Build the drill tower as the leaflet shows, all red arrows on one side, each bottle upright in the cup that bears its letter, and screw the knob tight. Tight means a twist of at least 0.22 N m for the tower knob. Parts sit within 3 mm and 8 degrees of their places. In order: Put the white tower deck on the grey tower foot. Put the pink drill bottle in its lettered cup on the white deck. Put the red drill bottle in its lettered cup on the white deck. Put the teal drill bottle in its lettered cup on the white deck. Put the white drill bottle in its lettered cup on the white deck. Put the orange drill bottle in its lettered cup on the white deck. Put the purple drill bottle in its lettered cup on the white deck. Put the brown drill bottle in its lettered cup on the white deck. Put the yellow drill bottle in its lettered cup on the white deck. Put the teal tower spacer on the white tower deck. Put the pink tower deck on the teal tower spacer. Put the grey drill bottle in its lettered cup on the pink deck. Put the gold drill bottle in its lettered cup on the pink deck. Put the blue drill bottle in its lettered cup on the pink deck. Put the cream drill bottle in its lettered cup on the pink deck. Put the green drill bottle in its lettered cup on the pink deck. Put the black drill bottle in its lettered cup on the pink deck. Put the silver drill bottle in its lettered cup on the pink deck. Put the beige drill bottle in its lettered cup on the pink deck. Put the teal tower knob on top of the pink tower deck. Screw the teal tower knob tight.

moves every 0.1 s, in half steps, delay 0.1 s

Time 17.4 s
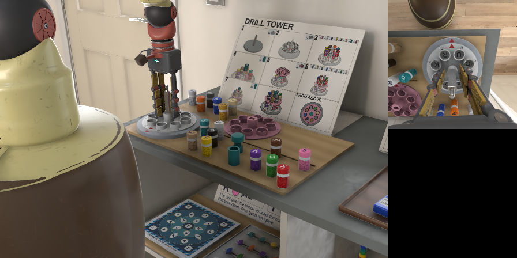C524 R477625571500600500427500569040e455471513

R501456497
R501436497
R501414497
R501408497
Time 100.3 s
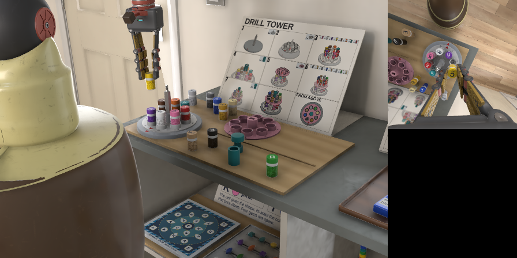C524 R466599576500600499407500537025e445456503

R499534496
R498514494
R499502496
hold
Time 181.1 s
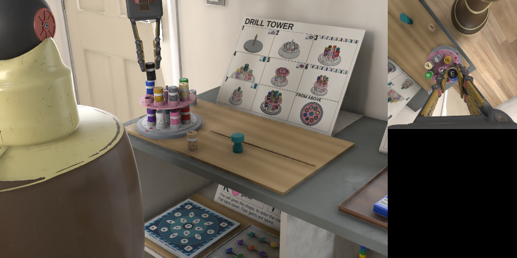C524 R467588565501600500401501486025e444448491

hold
R499498498
hold
hold
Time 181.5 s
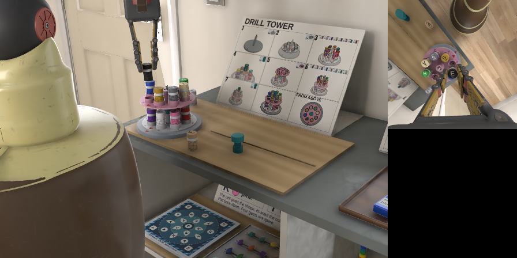C524 R466589566500600500401500485025e443449492

hold
R501504497
R501516497
R501532497
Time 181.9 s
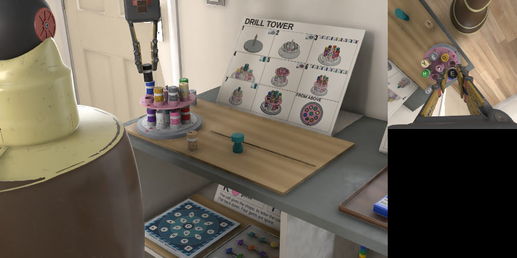C524 R466590566500600500401500485025e444449492

R501544497
R501546497
R501540497
R499530496
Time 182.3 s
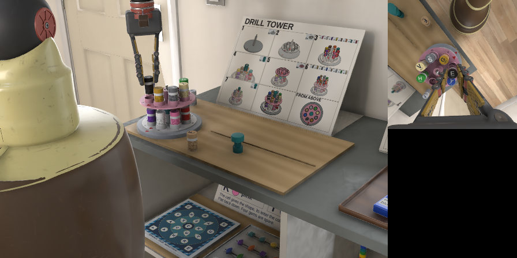C524 R466599566500600500401500485025e445453497

R498522494
R501512497
R501506497
R501500497
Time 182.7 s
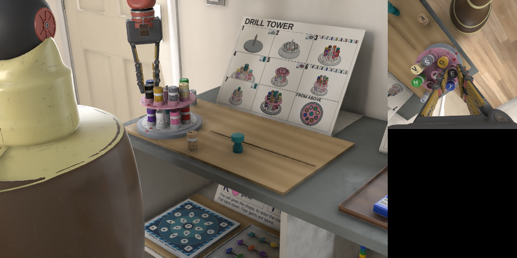C524 R466604566500600500401500485025e446456499

hold
hold
R501498497499500498514
R501498497499500498511
R501498497500500500500
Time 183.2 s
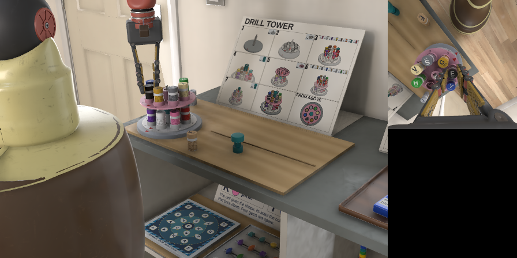C524 R466604566500600500401500485025e446456500

hold
hold
hold
hold
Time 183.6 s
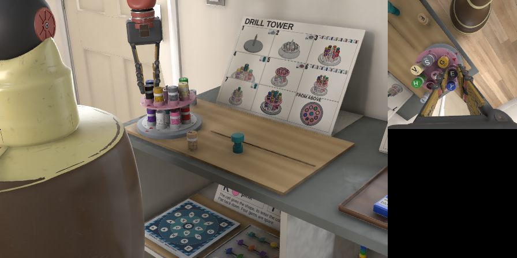C524 R466604566500600500401500485026e446456500

hold
hold
hold
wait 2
R501488497
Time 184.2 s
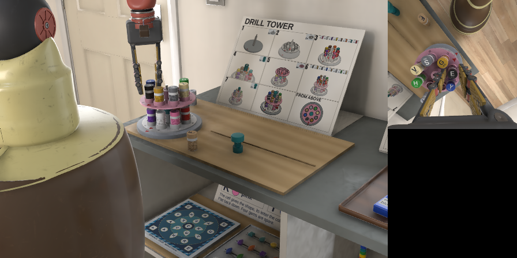C524 R466604566500600500401500485036e446456500

R501480497
R499464498
R500454500
R508458512
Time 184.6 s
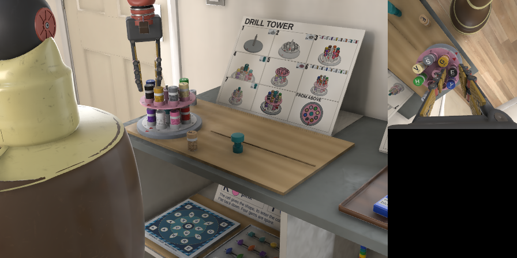C524 R466601566500600500401500485036e445454498

R517474525
R533488548
R544494569
R554500587
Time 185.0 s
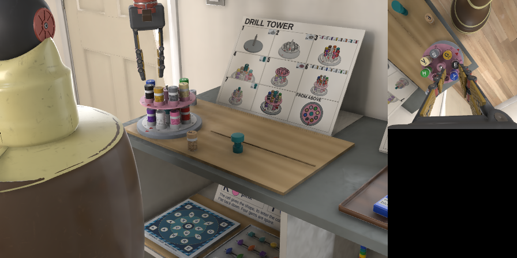C524 R469595571500600500401500485036e446454499

R558506596
R561520601
R563540600
R559564595
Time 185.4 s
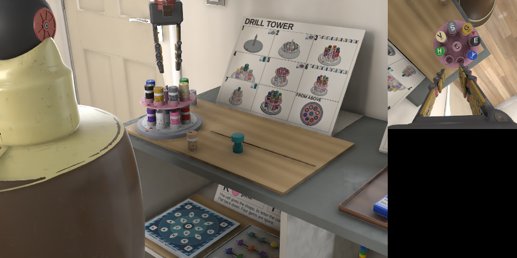C524 R481597591499600499401499485036e453465512

R554578587
R540576567
R530562547
R517536525
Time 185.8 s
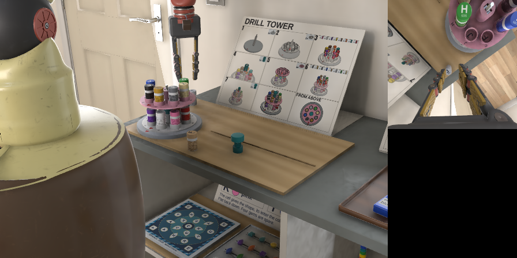C524 R493614611499600498401499485036e462489529

R508514509
R503500501
hold
hold
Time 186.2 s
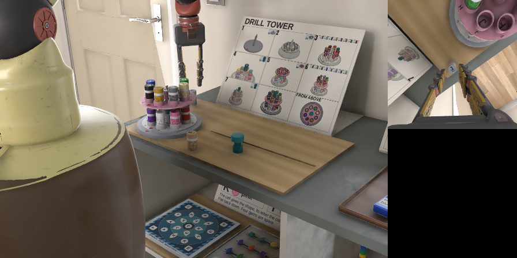C524 R495617614500600500401500485036e463492530

hold
R499506496
R499514496
R498526494
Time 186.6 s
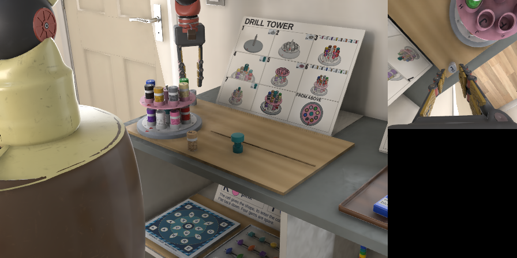C524 R495619614500600500401500485036e463493531

R499530496
R499526496
R501514497
hold
